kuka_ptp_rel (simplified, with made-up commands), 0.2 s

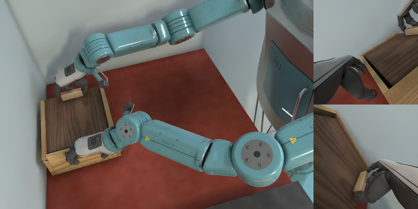R joints 76 12 -42 52 10 -73 21, 739 -257 922, 6 -36 -93, 100 -5 8, 40, tips 17 14 124, 22 93 126, 5 44 123. L joints 80 6 -76 53 37 -44 61, 719 -10 882, 19 -27 -94, -98 4 -21, 60, tips 15 -9 124, 22 -84 125, 4 -84 125. Torso joints 258. Base. Camera 602 519 1575, -12 -69 -72, -96 26 -9

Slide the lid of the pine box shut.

R: PTP_REL {A1 0.11, A2 -0.77, A3 -0.18, A4 -0.21, A5 -0.44, A6 -0.31, A7 0.51}
R: GRIP(24.9)
L: PTP_REL {A1 0.00, A2 0.02, A3 0.00, A4 0.05, A5 -0.02, A6 -0.02, A7 0.03}
L: GRIP(59.6)
